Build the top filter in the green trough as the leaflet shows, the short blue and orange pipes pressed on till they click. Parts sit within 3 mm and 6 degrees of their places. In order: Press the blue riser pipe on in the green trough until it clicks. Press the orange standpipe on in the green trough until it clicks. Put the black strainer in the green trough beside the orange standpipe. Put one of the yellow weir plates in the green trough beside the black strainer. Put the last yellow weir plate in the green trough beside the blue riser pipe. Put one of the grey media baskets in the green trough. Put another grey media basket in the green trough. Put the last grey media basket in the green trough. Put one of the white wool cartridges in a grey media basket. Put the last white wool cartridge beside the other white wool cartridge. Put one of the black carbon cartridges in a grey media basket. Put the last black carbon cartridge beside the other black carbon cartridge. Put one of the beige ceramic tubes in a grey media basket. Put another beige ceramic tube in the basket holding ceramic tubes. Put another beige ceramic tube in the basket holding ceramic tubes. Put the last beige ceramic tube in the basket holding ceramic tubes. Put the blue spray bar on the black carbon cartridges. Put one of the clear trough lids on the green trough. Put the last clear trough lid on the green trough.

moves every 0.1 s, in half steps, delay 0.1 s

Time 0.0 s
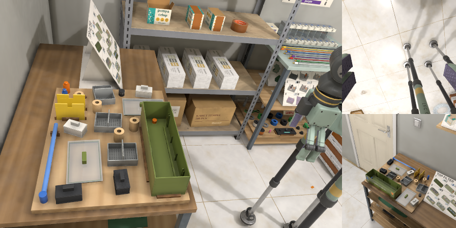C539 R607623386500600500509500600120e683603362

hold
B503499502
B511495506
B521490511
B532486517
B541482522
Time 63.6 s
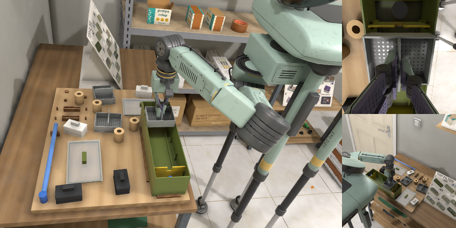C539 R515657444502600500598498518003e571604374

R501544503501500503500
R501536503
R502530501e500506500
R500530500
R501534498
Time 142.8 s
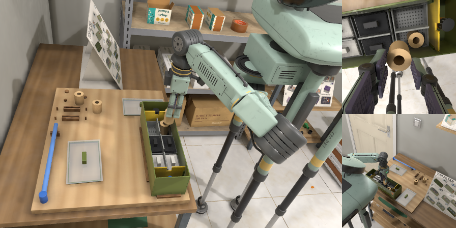C539 R525648437500600500498500600034e583609372

hold
hold
R500520500
R498538499
R500548500
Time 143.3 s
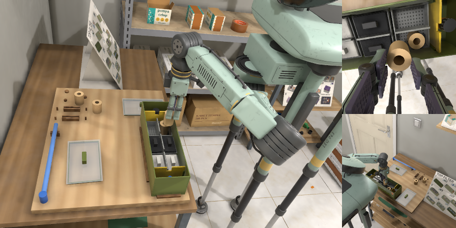C539 R525651437500600500498500600034e583610371

R500546500
R500538500
R499526502
R499516508
R498510514
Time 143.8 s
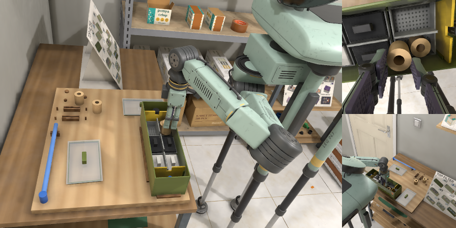C539 R524661437500600500498500600034e583615370

R497510516e487490502
R497510516
R499514510
R499516504
R500520500
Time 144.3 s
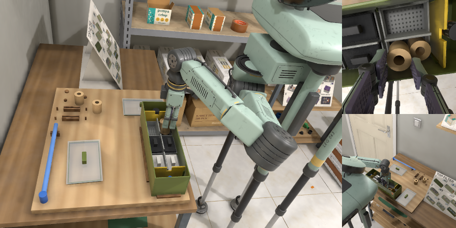C539 R524665441500600500498500600034e579614370

R503522499
R503520499
R500516500
hold
R500502500
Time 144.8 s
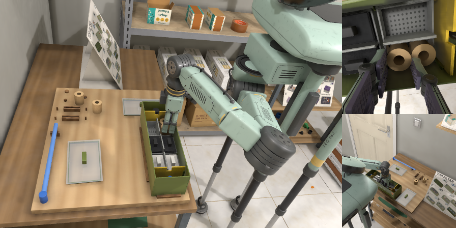C539 R524670441500600500498500600034e579617370

hold
hold
R500500500500498500510
R500500500500498500505
R500500500500500500500
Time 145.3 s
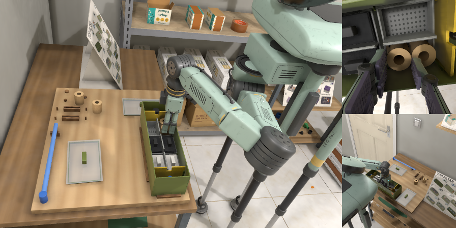C539 R524670441500600500497500600038e579617370

hold
R500496500
R500472500
R498446499
R491422503e493458510
R478412510e478446516
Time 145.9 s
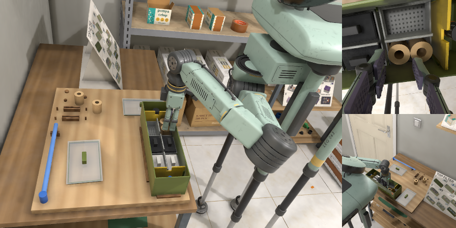C539 R524664441500600500497500600040e579615370

R446432523500498500500
R415470536500494500500
R396498542500492500500
R396516542500492500500
R397524540500494500500e405488541
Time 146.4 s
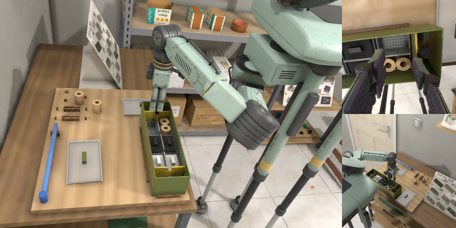C539 R508651447500600500494500600039e562603377

R397528540499494502500
R397530540499492502500
R396530542501492503500
R396530542501492503500e420510554
R399530539499492504500
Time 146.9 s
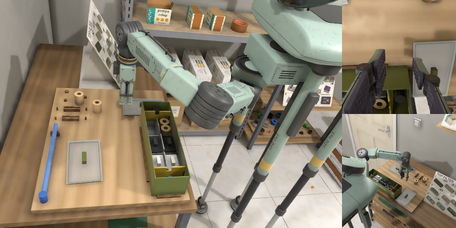C539 R480658459501600500487500599040e537603389

R402528538499494504500
R411526534501496503500
R433520527501496503500
R459514516e477504526
R479508508
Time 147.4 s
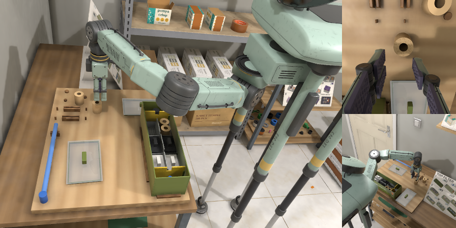C539 R457664468501600500482500598040e520608404

hold
hold
hold
R500514500500500500510
R500528500
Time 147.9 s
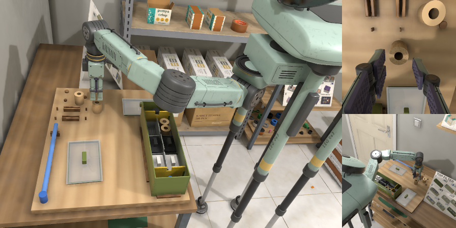C539 R454665469500600500482500598040e519608406

R498538499
R498538499
R500532500
R500522500
R501512498
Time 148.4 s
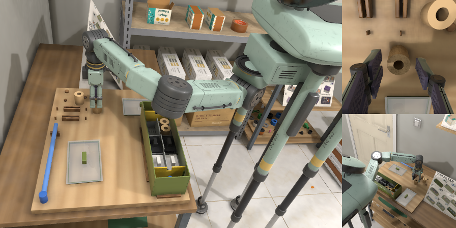C539 R454674469500600500482500598050e517613405

hold
R500500500
hold
R500500500500500500460
R500500500500500500460
R500500500500500500460
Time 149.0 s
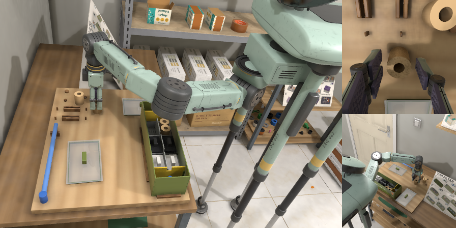C539 R454675469500600500482500598047e517613405

R500500500500500500460
R500500500500500500463
hold
R500496500
R503476499e504482501
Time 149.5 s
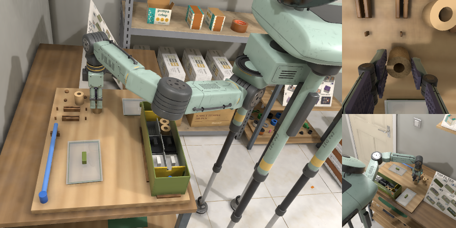C539 R454675469500600500482500598035e517613405

R507452498e511468499
R524430491
R544420481
R562426472
R576442468e560462458
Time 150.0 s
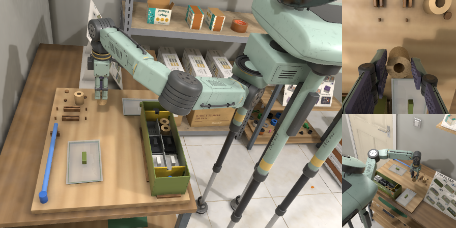C539 R460660466499600500482499598035e522606402

R586454462
R591462458
R593470459
R593476459e580490452
R596480457e586492456
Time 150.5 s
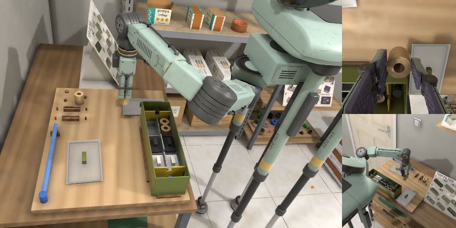C539 R484649456499600500482499598035e541599389

R596482457e587500459
R586490462e579506464
R578498466
R556506476
R532514485
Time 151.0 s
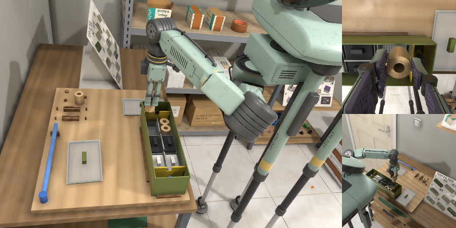C539 R506646446499600500482499598035e563600378

R515516492
R505514497
R500510500
R498506499
R500504500
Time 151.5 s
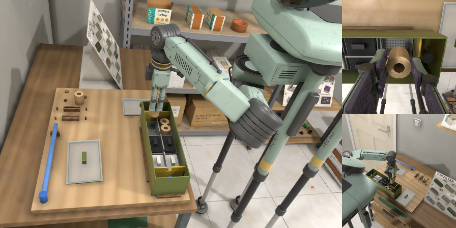C539 R509649444500600500482500598035e567602376

hold
hold
hold
R500522500
R498546499
R498560499
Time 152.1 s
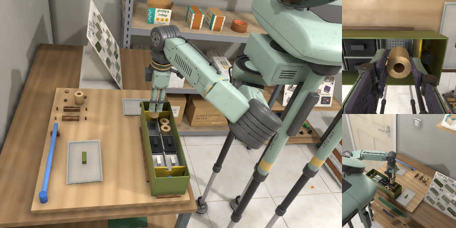C539 R509652444500600500482500598035e567603376

R500566500e500520494
R499564502499500502500e497520495
R499556502e496522494
R499542502
R500528500
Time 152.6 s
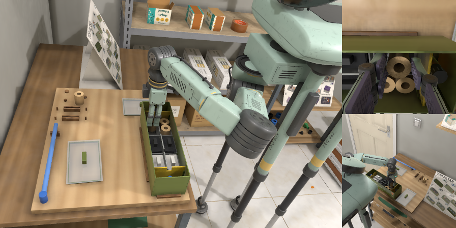C539 R509668444500600500482500598035e565610374

R501514498
R500504500
hold
hold
R500500500500500500510
R500500500500500500505
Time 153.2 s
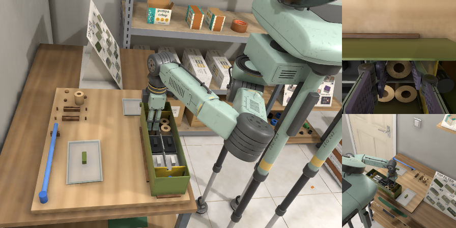C539 R509672445499600500482500598035e565612373

hold
hold
R500486500
R500462500
R498434499
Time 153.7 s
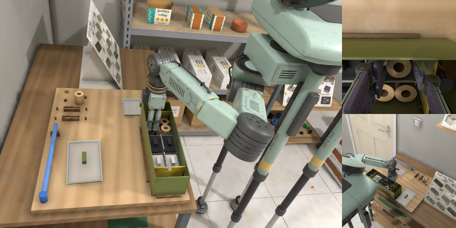C539 R509671445500600500482500598040e565611373

R496412501e502458513
R478408510e483452522
R448422523501496498500e449452534
R421450538501494498500
R406484543500494500500
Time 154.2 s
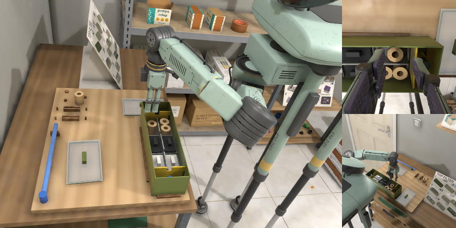C539 R503650447500600500481500598040e561601378

R399508545499494502500
R399520545499494502500e412496552
R397528547499494502500e415502555
R399532545499494502500e419512556
R400532543501494503500e422518559
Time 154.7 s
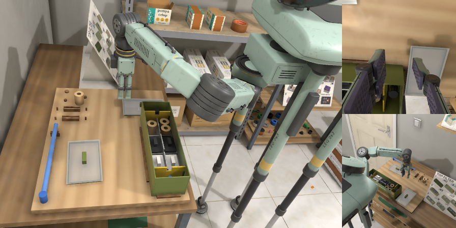C539 R477651459501600500475500597040e537599392

R400532543501494503500e425520562
R399532545499492502500e428522567
R399534547499492504500e430526574
R404532545499494504500e438528575
R409528540e444528576
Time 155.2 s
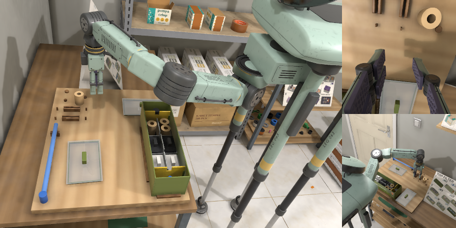C539 R451660471501600500469500595040e517604410

R426524533501498503500e456524566
R446520523e472516548
R469512513e485510527
R488506505
hold
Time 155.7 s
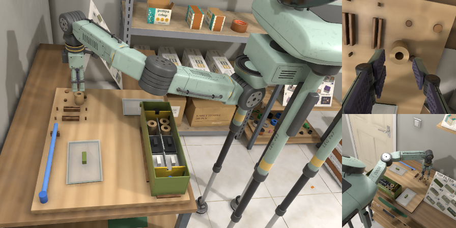C539 R434665479501600501467500595040e506610425

hold
R498522499499500502510
R499540497
R501544498
R501534498
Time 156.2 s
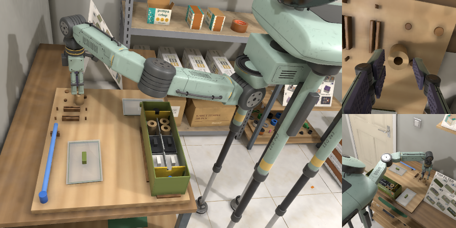C539 R433669479499600500467500595043e506612425

R500518500
hold
hold
hold
R500500500500498500460
R500500500500498500460
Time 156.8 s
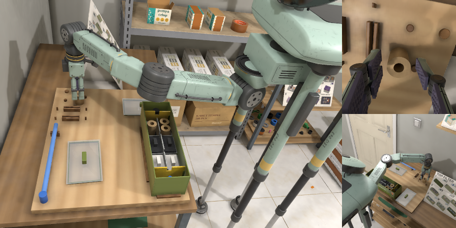C539 R433674478499600500467499595050e506615424

R500500500500500500460
R500500500500500500460
R500500500500500500464
hold
hold
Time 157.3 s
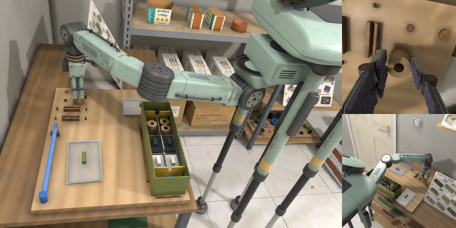C539 R433674478499600500467499594035e506615424

hold
R503488499
R506466496e507476498
R523446486
R548434474
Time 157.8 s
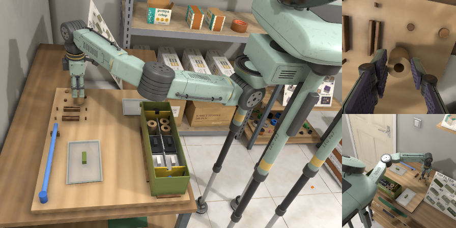C539 R434671478499600500467500594034e507613423

R569440461
R582450453e554462431
R585464452e560466431
R587470450e563474434
R590474449e570478434
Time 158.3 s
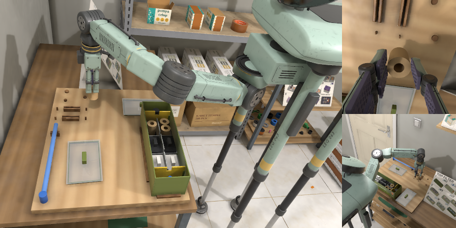C539 R452657468498600500467499594034e519603407

R592476448e571486437
R592476450499500496500e565512435
R590476449e563520441
R588478448e574508446
R591476447e584500449
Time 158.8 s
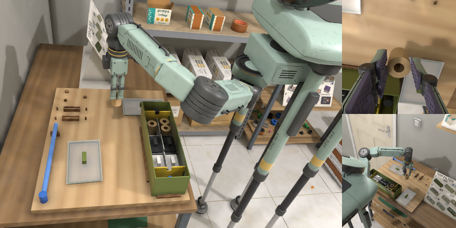C539 R476650454499600500467500594034e538602389

R592478448e588500455
R592480448e595498459
R585486452e596494468
R580490454e593498473
R564500464
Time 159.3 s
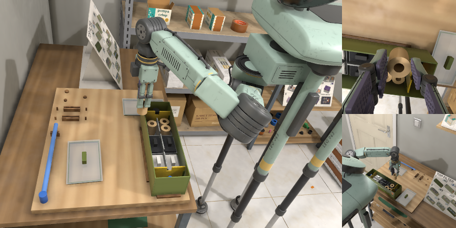C539 R500645440499600500467500594034e563601377

R541510477
R521516488
R508514496500500500500
R503512499
R500508500
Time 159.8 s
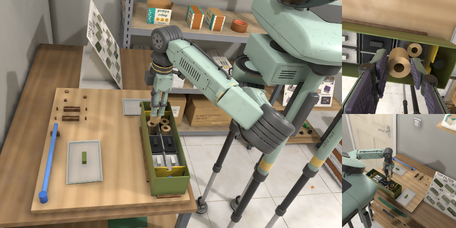C539 R510647435500600500467500594034e574604374

R500506500
hold
hold
hold
R500518500
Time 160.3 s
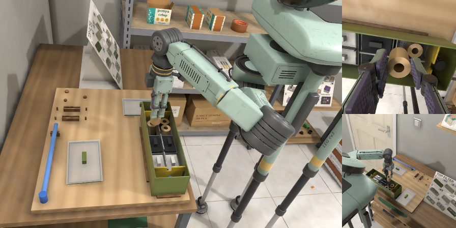C539 R510648435500600500467500594034e574605374

R500536500
R500546500
R500548500
R500538500e503510497
R502524501e503504499
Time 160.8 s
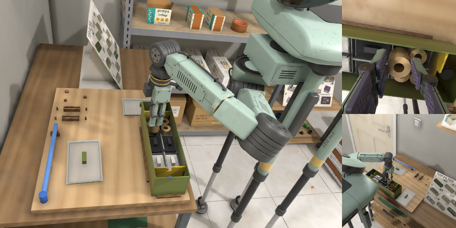C539 R510659435500600500467500594034e574610372

R500514506
R498512514
R496510518
R497510516
R499512510
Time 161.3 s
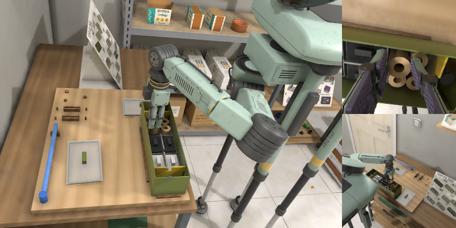C539 R509662437500600500467500594034e572610372

R499516504
R498522499
R499524497
R498522499
R498516499
